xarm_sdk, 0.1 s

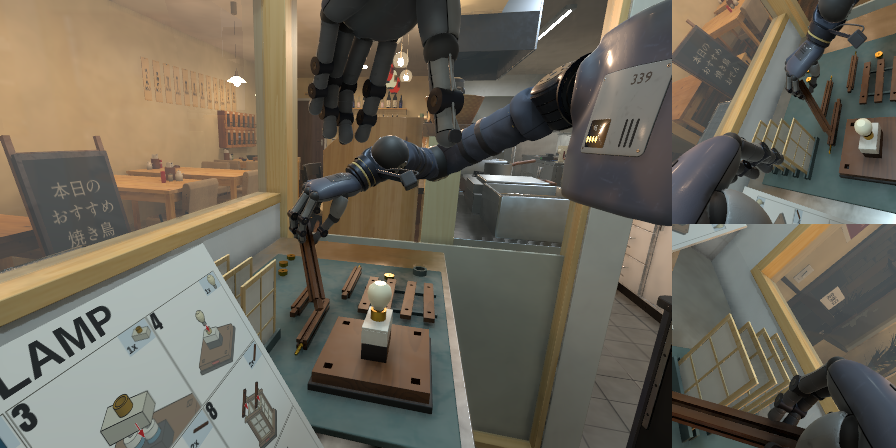R 560 -105 198, 38 1 -92, 78 53 33, 15, tips 15 33 124, 24 63 126, 7 63 125, -10 43 56, -22 42 51. L 451 230 387, 0 0 -100, -50 87 0, 96, tips 15 12 123, 21 -106 124, 4 -106 125, -13 -107 122, -28 -104 102. Base. Camera 482 520 380, 4 -97 -24, -100 -5 2
right.set_servo_cartesian([560.3, -104.9, 198.2, 160.4, 11.2, 120.5])
right.set_gripper_position(133)
right.move_thumb(15.3, 32.9, 124.3)
right.move_index(24.0, 62.6, 125.6)
right.move_middle(6.7, 63.2, 125.5)
right.move_ring(-10.2, 43.2, 56.0)
right.move_little(-21.9, 41.6, 50.7)
left.set_servo_cartesian([450.8, 230.0, 386.6, 179.9, 0.0, -150.0])
left.set_gripper_position(850)
left.move_thumb(15.1, 12.0, 123.1)
left.move_index(21.1, -105.7, 124.2)
left.move_middle(4.0, -106.2, 125.3)
left.move_ring(-12.5, -106.9, 121.5)
left.move_little(-28.1, -104.4, 102.2)
base.move(0.0, 0.0, 0.0)

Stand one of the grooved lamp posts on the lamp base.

right.set_servo_cartesian([550.6, -78.9, 207.3, 159.9, 18.3, 126.1])
right.set_gripper_position(3)
right.move_thumb(17.1, 47.8, 119.4)
right.move_index(22.4, 53.5, 123.1)
right.move_middle(6.3, 56.9, 123.2)
right.move_ring(-10.6, 42.7, 55.6)
right.move_little(-21.5, 41.6, 50.6)
left.set_servo_cartesian([450.8, 230.2, 386.6, 179.9, 0.0, -150.0])
